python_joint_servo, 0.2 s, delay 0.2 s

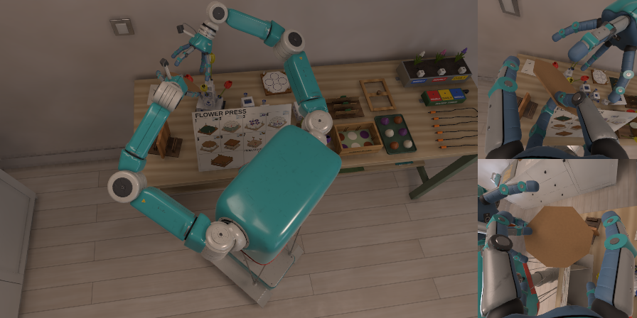R joints 99 56 -65 70 138 -80 133, 522 -125 459, -1 74 -67, -1 -67 -74, 126, tips 0 -82 117, 83 0 117, 0 83 117, -83 0 117. L joints 97 35 -46 93 -102 75 3, 498 -42 465, 49 -58 -65, 0 -74 67, 0, tips 0 4 122, 76 0 122, 0 -6 122, -76 0 122. Torso joints 512. Base. Camera -118 429 1390, 26 -37 -89, -77 -64 4
right.servo_j([1.732, 0.976, -1.129, 1.219, 2.408, -1.389, 2.314])
right.gripper.move(0.126)
right.move_thumb(0.000, -0.082, 0.117)
right.move_index(0.083, 0.000, 0.117)
right.move_middle(0.000, 0.083, 0.117)
right.move_ring(-0.083, 0.000, 0.117)
left.servo_j([1.691, 0.608, -0.806, 1.631, -1.783, 1.316, 0.049])
left.gripper.move(0.000)
left.move_thumb(0.000, 0.004, 0.122)
left.move_index(0.076, 0.000, 0.122)
left.move_middle(0.000, -0.006, 0.122)
left.move_ring(-0.076, 0.000, 0.122)
torso.move(0.512)
base.move(0.000, 0.000, 0.000)

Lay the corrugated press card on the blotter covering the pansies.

right.servo_j([1.710, 0.945, -1.155, 1.316, 2.348, -1.267, 2.387])
right.move_thumb(0.000, -0.081, 0.118)
right.move_index(0.082, 0.000, 0.118)
right.move_middle(0.000, 0.081, 0.118)
right.move_ring(-0.082, 0.000, 0.118)
left.move_thumb(0.000, -0.022, 0.099)
left.move_index(0.075, 0.000, 0.122)
left.move_middle(0.000, 0.032, 0.082)
base.move(0.000, 0.000, -0.001)
